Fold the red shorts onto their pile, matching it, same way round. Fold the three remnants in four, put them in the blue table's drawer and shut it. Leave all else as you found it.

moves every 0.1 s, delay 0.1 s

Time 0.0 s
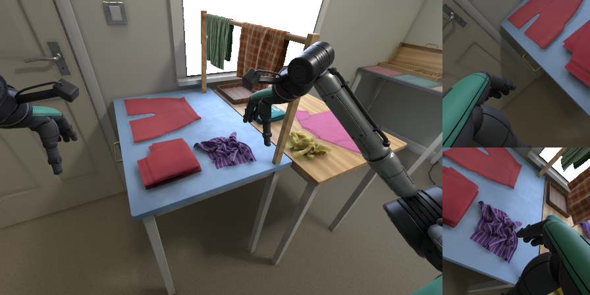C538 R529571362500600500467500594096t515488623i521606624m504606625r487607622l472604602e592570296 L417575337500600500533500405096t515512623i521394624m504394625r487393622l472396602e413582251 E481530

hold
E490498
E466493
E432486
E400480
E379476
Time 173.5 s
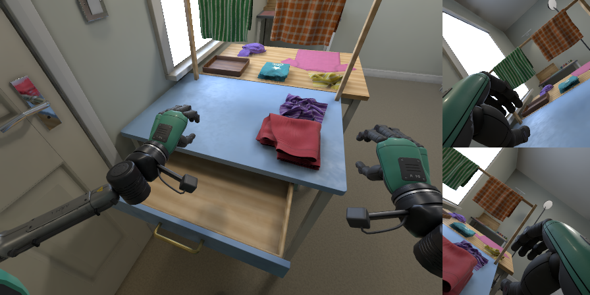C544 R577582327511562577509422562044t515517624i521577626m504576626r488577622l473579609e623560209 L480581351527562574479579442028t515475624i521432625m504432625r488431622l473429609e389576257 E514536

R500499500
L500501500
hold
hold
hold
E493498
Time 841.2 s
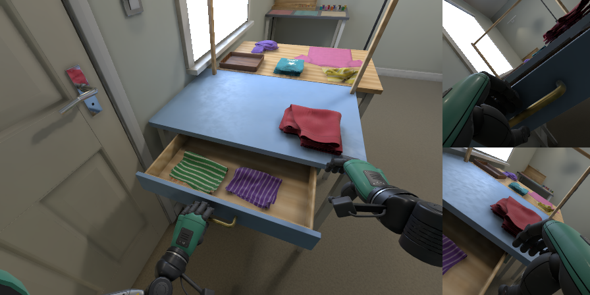C544 R566603321492591540517462591060t515509624i521584625m504584625r487585621l473587609e626551220 L487642319526570566474571435028t515475624i521432625m504432625r488431621l473430610e395585249 E514536

L501502502
hold
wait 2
Lt500495500i500503500m500505500r500505500l500505500
hold
Li500504500m500505499l500505500
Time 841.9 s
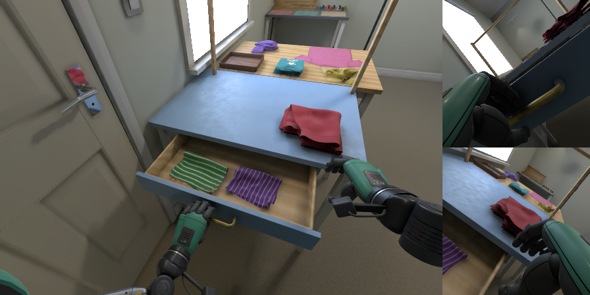C544 R566603321492591540517462591060t515509624i521584625m504584625r487585621l473587609e626551221 L487643319526570567474572435027t515474624i521432625m504433626r488432621l473430610e396586249 E514536

Lt500496500i500504500m500506499r500505500l500506500
Lt500497500m500505500l500506500
Lt500497500i500504500r500505500l500506500
Lt500496500i500504500m500504500r500505500l500506499
Lt500496500i500504500m500505500r500505500l500506500
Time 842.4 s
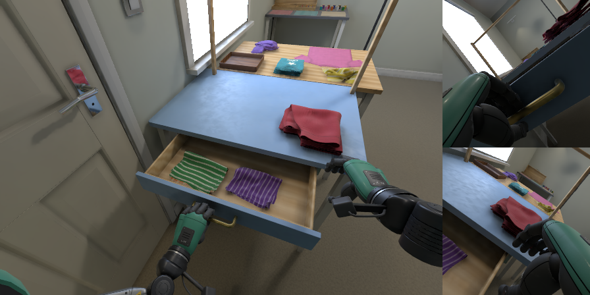C544 R566603321492591540517462591060t515509624i521584625m504584625r487585621l473587609e626551221 L487643319526570566474571435014t515468624i521438625m504441625r488440621l472440610e396586249 E514536

Lt500496500i500504500m500505500r500505500l500506500
Lt500496500i500504500m500505500r500501500
Lt500499500i500504500m500505500r500499500
Lt500501500i500504500m500500499l501501499
Li500504500m500499499
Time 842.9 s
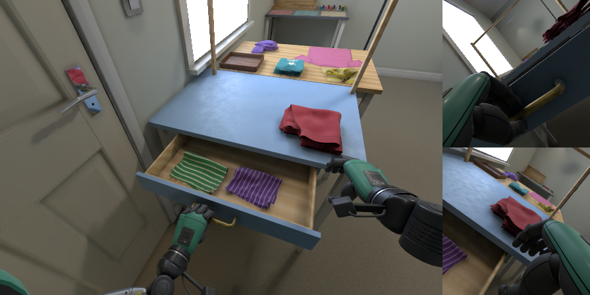C544 R566603321492591540517462591060t515509624i521584625m504584625r487585621l473587609e626551221 L487643320526570567474572435004t515464625i521444625m504446626r487443622l472446610e396586249 E514536

Li500505500
Lt501492498i500503499m500504499r500502499
Lt502479493i499509496m500508498r500503499
Lt504469486i498515492m501511496r501504498
Lt504468485i498517492m501510495r501504498l500502500
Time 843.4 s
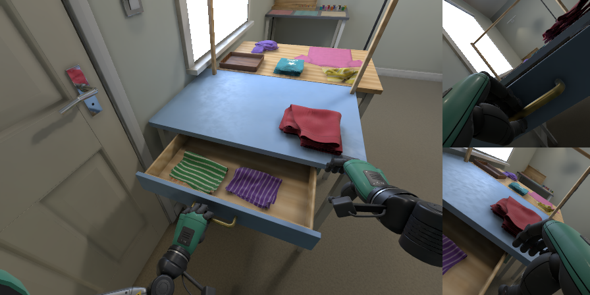C544 R566603321492591540517462591060t515509624i521584625m504584625r487585621l473587609e626551221 L487643320526570566474571435001t515463624i521446626m504447626r487443621l473446609e396586249 E514536

Li499517492m501510495r501505498
Lr500504499l501503499
Lt504470485r500503499l501504499
Lr500504499
hold
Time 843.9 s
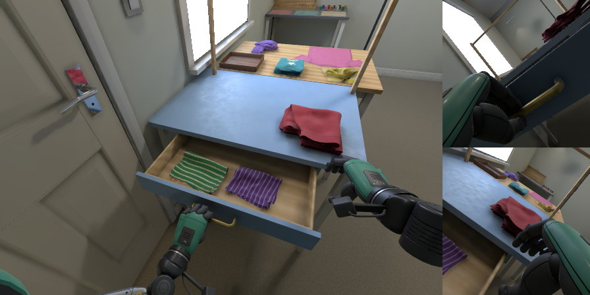C544 R566603321492591540517462591060t515509624i521584625m504584625r487585621l473587609e626551220 L487643320525570567473571435000t516461624i520447625m505449625r487444621l473446609e396586249 E514536

L500498500
L501498503500500498500
L503498508501500498500
L506498515t503470485i499514494m500507496r501504498
L509497522502500498500
L510494529503499497500t504469484i500512494m500504498r500501500l500502499
L512493535503499497500l500501500
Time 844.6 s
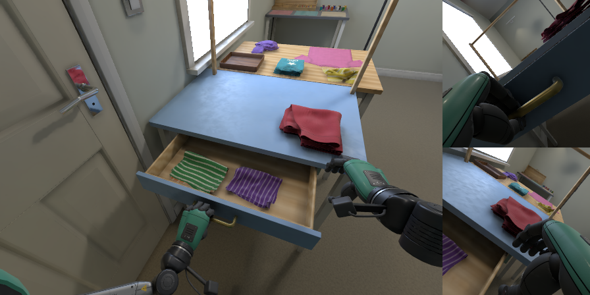C544 R566603321492591540517462591060t515509624i521584625m504584625r487585621l473587609e626551221 L489645324526569567473572436000t515461623i518451623m504455623r488449620l473449609e399589251 E514536

L514493540503499498500i502512494
L514493542503499499500r500501500
R500501501 L514493542503500499500
L514493542504500498500e520507522
L514493542504499498500r500501500e522506522
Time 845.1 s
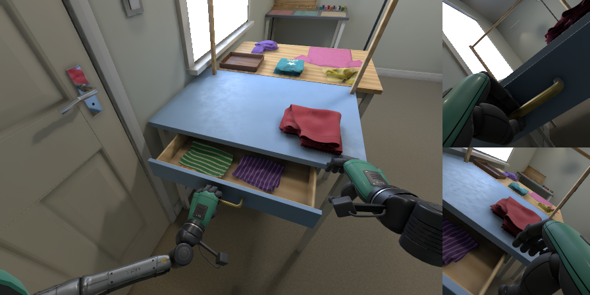C544 R566603321492591540517462591060t515509624i521584625m504584625r487585621l473587609e626551221 L496645340528565570475576440000t515461623i518452623m504455623r488449620l473449609e408594257 E514536

L513493540503499499500
L513491538503499499500l500501500
L512491536503499499500m500501499r500501500
L511491533503500499500
L510491530502500498500
